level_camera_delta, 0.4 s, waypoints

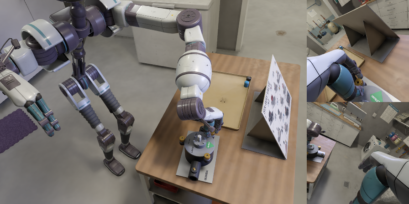R -408 501 490, 0 100 0, 77 0 -64, 119, tips 21 -14 152, 30 130 154, 6 130 155. L 162 873 679, 0 100 0, -74 0 -67, 19, tips 21 -36 153, 34 -75 155, 9 -76 155. Base. Camera 1795, -8 69 72, 99 12 0

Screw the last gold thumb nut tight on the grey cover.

R500500501 L500500501500569501483t501483496i499506497m499505497 B500500500
